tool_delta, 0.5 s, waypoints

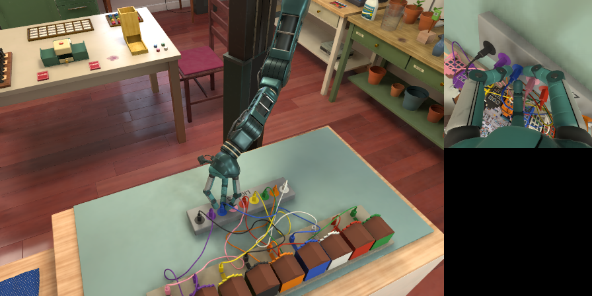R 2 798 577, -6 85 -53, 91 27 32, 23, tips 0 -20 152, 16 9 152, -17 10 152. Base. Camera 1708, 0 70 72, 100 0 0

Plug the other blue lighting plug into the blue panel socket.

R500500499500500500503t500500501i503501501m498502501 B500500499
